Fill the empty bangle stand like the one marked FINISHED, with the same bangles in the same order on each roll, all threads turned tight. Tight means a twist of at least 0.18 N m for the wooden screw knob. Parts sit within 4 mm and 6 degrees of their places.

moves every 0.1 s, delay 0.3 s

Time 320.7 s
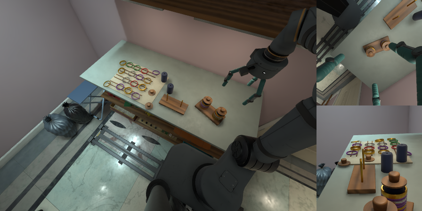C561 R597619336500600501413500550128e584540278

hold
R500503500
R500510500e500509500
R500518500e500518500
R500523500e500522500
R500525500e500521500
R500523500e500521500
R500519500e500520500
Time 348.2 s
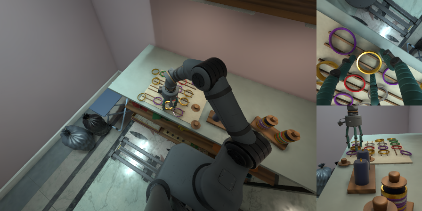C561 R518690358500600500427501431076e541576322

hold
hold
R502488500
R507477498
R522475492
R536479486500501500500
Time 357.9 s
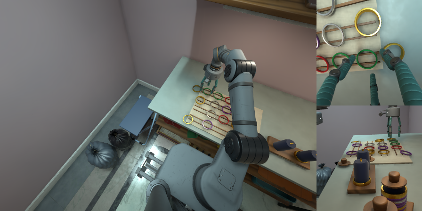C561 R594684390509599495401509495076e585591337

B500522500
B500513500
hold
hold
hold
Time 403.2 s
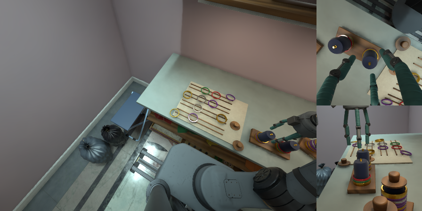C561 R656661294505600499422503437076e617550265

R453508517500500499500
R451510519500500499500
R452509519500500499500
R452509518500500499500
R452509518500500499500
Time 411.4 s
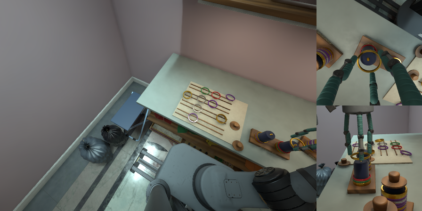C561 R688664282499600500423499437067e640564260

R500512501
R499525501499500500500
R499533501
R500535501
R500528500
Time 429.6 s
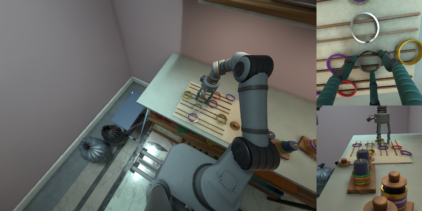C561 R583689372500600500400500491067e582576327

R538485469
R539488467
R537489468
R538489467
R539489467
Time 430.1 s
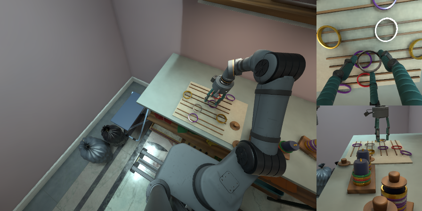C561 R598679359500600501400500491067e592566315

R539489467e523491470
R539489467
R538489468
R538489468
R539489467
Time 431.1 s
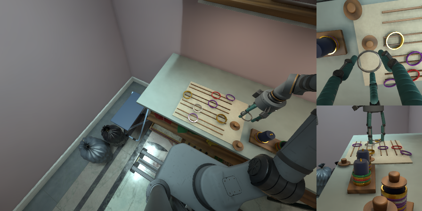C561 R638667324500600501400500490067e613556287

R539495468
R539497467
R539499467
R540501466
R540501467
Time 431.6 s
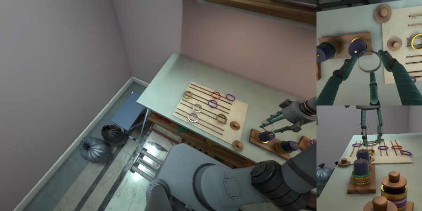C561 R660663306500600501400500490067e623555274

R538501469
R535502471
R527502477
R519501484
R509500493
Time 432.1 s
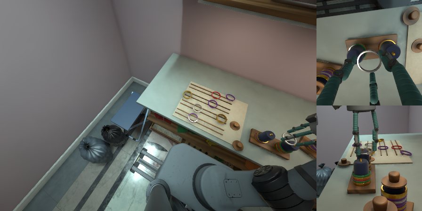C561 R681663288500600501400500490067e635560264

hold
hold
R500500500
hold
hold
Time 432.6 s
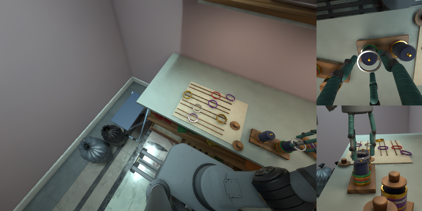C561 R688663282500600501400500491067e639563260

hold
R501500500
hold
hold
hold
R499510500
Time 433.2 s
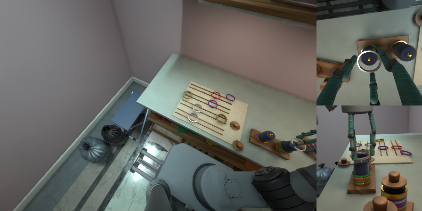C561 R688663282500600501400501491067e640564260

R498520500499500500500
R499527500
R499529500
R499523500
R500515500
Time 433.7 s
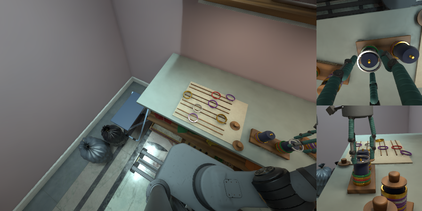C561 R688668282500600500400500491067e641565261

R500507499
hold
hold
hold
R500500501500500500510
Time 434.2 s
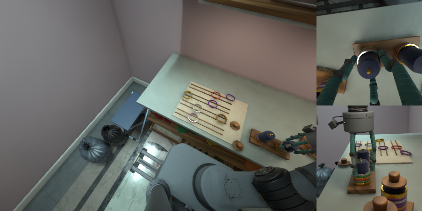C561 R688678282500600500400500491067e644570262

R500500501500500500509
R500500500
hold
hold
hold
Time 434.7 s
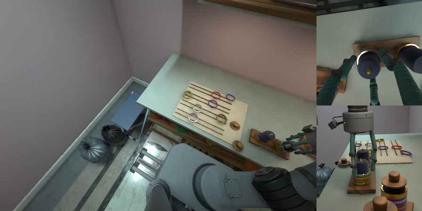C561 R688678282500600500400500491076e644570262

R500487500
R499474501
R495464507e487485497
R488462516
R479473528
R470490539
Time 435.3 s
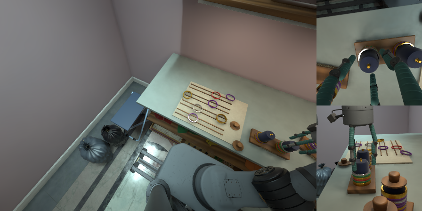C561 R687671282501600500400501491076e642567262

R467499543
R467500543
R467501542
R467503542
R467507542
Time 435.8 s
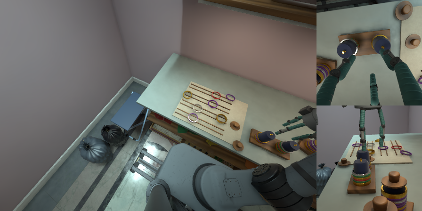C561 R673662300501600500400501491076e632560269

R467510541
R467512541
R469513541
R468514541
R469514540
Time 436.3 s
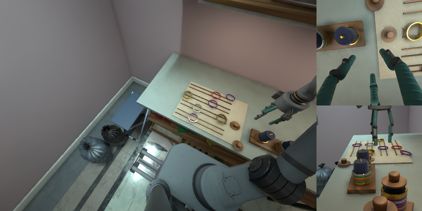C561 R655665323500600499400500491076e623560284

R468513541
R469513541
R469514541e484518528
R469514540
R468513540
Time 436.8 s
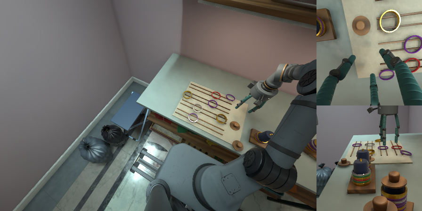C561 R638672346500600499400500491076e615566302

R468513541
R469514540
R471513537
R479509528
R486506519
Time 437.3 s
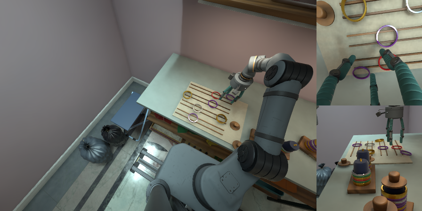C561 R621680368500600499400500491076e606576319

R493503510
hold
hold
hold
R501509501
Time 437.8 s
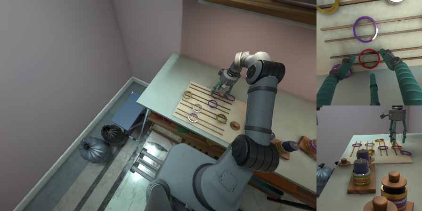C561 R612684380500600499400500491076e598584329

R502517502501500500500
R502517501
R501511500
hold
R499501500
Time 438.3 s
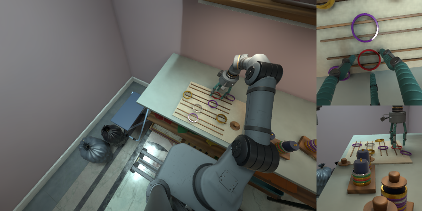C561 R613689380500600500400500491076e599588330

hold
R500500500500500500487
hold
hold
hold
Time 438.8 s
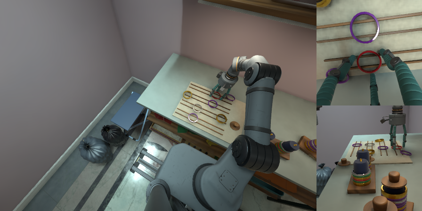C561 R612691380500600501400500491076e599588330

hold
hold
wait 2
R502488498
R506476493
R516475479
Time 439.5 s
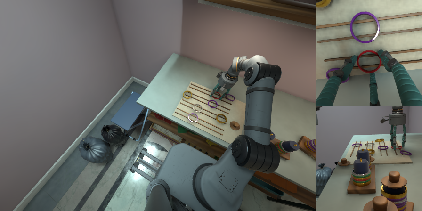C561 R613691380500600501400500491067e599588330

R527481465
R533485458
R533487457
R532487458499500501500
R532487458
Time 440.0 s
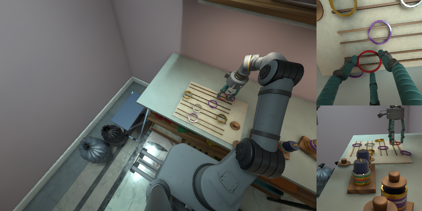C561 R621680369501600501400501491067e603578322

R532487458
R532487458
R533487458
R533487457e517491466
R533487458
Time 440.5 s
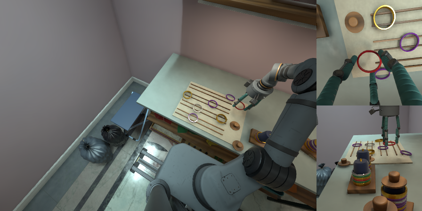C561 R639673346500600501400500491067e614568304

R532488458
R532488458
R532489458
R533492457
R534496457
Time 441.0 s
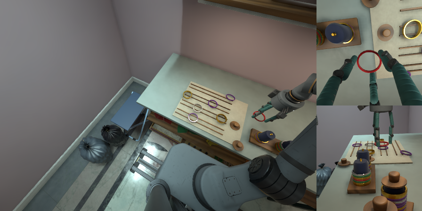C561 R659665320500600501400500490067e625561283

R534498457
R534500458
R533502458
R531502461
R524502469
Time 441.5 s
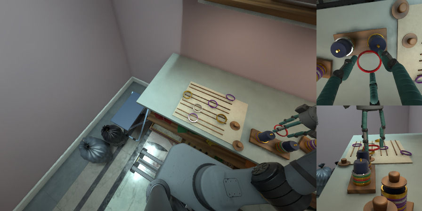C561 R677663296499600501400499490067e634561268

R516501479
R508500490
hold
hold
hold
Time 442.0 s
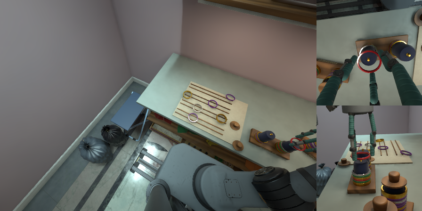C561 R688663281500600501400500491067e640564260

hold
hold
R499500501
hold
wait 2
R500509500
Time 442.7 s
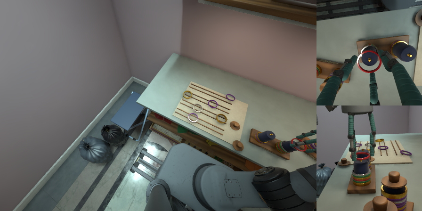C561 R688663282500600500400500491067e640564260

R499519500499500499500
R500524500
R500525500
R500520500500500500500
R500513500
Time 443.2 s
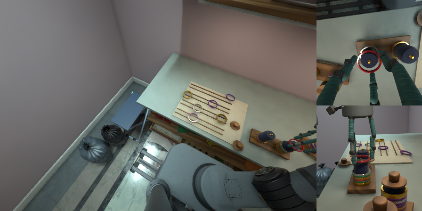C561 R688668282500600500400500491067e641565261

R500506500
hold
hold
R500500500
R500500500500500500510
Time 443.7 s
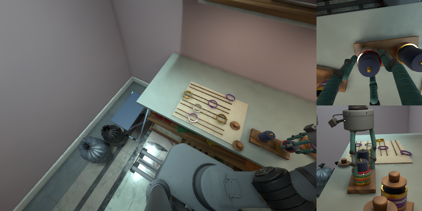C561 R688677282501600499400500490067e643569262

R500500500500500500509
hold
hold
hold
hold
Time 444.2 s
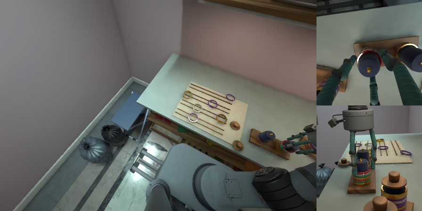C561 R688677282501600499400501490074e643569262

R500489500
R499476501
R492467505
R483466510
R471476519e478482504
R462490525
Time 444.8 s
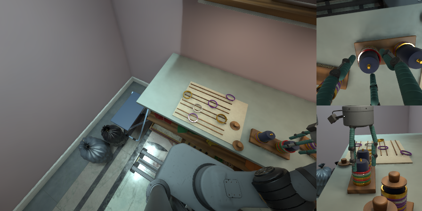C561 R687672282501600499400501491076e641567262

R457498526
R458500527
R457500527
R457501526
R457503526
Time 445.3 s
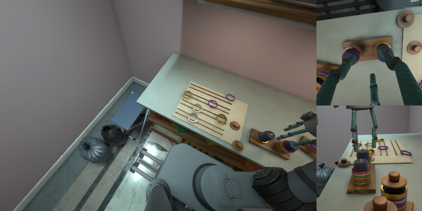C561 R671662292501600499400501490076e629557265

R459507526
R460512526
R460516525
R460519525
R461520524501500501500
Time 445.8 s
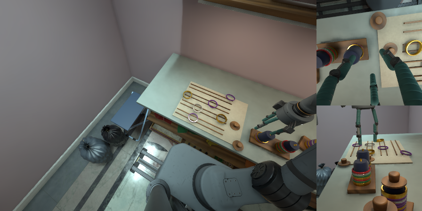C561 R648663307501600499400501491076e617552274

R461521524
R462520524
R462520523
R466518521
R474513516
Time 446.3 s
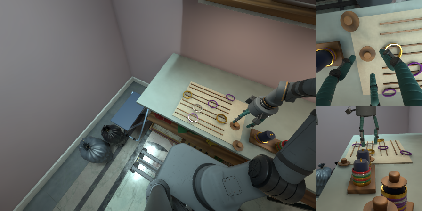C561 R624675322500600500400500491076e607556291

R483509511e492508509
R492504505
R498501501
R500500500
hold
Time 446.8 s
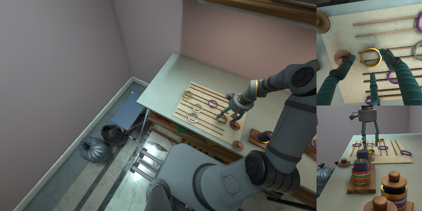C561 R610682331500600500400500491076e602560299

R500501500
R500507500
R499513500
R499515500
R500514499
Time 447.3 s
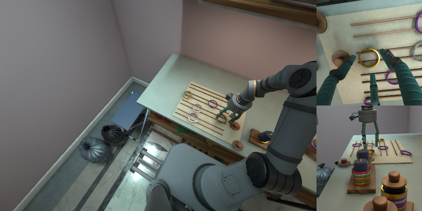C561 R610683332500600500400500491076e602561300

R500510500
R500506500
hold
hold
R500500500500500500487
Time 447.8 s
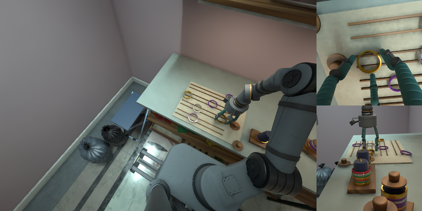C561 R609690331500600500400500491076e602565303

hold
hold
hold
hold
hold
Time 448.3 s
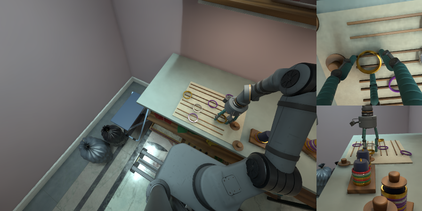C561 R609691331500600500400500491069e602565304

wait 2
R502488498
R506476496
R518471489
R531472481
R538474476
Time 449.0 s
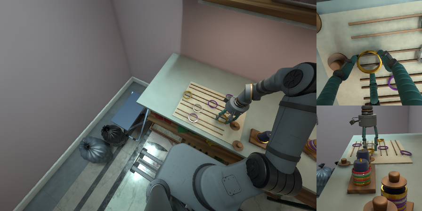C561 R610687331500600500400500490067e602564302

R540476475
R540477476
R540477476
R541479475
R542482474
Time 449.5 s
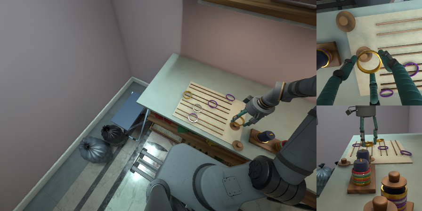C561 R628672320499600501400499490067e609555287

R544488473
R545493473
R545498473
R545500472
R545501472
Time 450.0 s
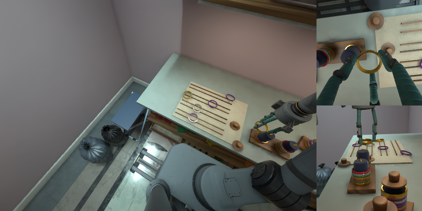C561 R651663305499600500400499490067e618552273

R544501472
R543501473
R540502475
R532502481
R522501487
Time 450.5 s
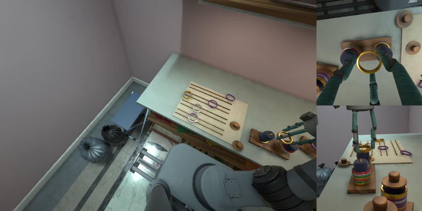C561 R678663288499600500400499490067e634560263

R510500494
hold
R500500501500500500500
hold
hold
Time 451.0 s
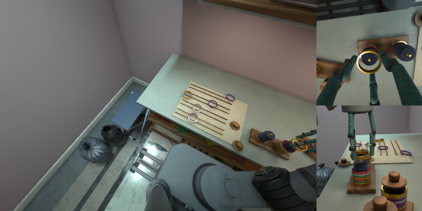C561 R688663281500600500400500491067e640564260

R499508500
R498516500
R499521500
R500521500
R500517500
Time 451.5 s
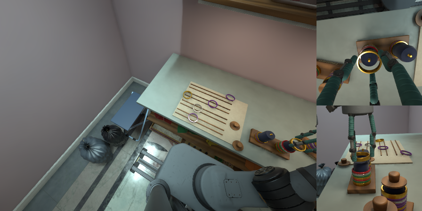C561 R688666282500600500400500491067e640564260

R500511500
R500505500
hold
hold
R500500500499500500510
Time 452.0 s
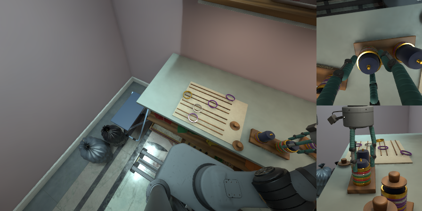C561 R687675282500600500400500490067e643568262

R500500500499500500509
hold
hold
hold
hold
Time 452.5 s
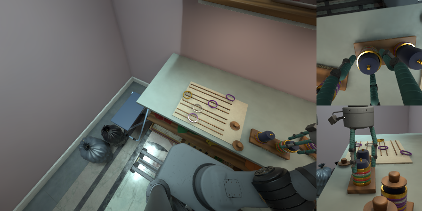C561 R687675282500600499400500491076e643569262

R500487500
R499474503500501500500e491491495
R493469514500504500500e488489502
R486473527500508501500
R480485541500511501500
R476496548499513500500
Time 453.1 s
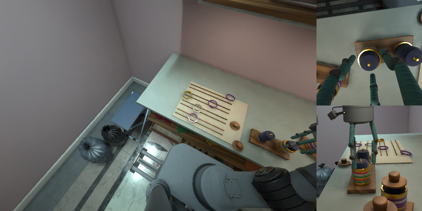C561 R687669282500600499400500491076e641566261

R474502549499514500500
R475504547500514500500
R476507547500513501500
R476510547500513501500
R476514547500513500500
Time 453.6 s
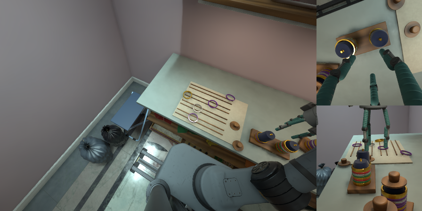C561 R677662303499600499401500512076e634563274

R477515546500514500500
R477515546500514500500
R477516546501514500500
R477516546501513500500
R476516547500513500500
